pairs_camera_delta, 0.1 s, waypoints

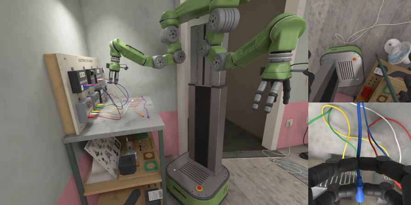R -284 -125 952, -16 96 21, 35 26 -90, 0, tips 18 -7 130, 18 4 131, -18 10 129, -18 -11 129. L 434 5 513, 7 96 29, -86 20 -47, 126, tips 18 74 147, 18 -74 147, -18 -74 147, -18 74 147. Base. Camera 1199, -7 -96 -28

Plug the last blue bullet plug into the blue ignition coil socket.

R: position x=-53 y=+1 z=+30 rotation rx=-0.5 ry=+9.8 rz=+4.4 thumb thumb_x=+0 thumb_y=+19 thumb_z=-15 index index_x=+0 index_y=-27 index_z=-23 middle middle_x=+0 middle_y=-25 middle_z=-20 ring ring_x=+0 ring_y=+27 ring_z=-20 | L: position x=+0 y=+1 z=-1 rotation rx=-0.1 ry=+0.4 rz=+0.0 | base forward=+0 left=+0 turn_left=+0.0
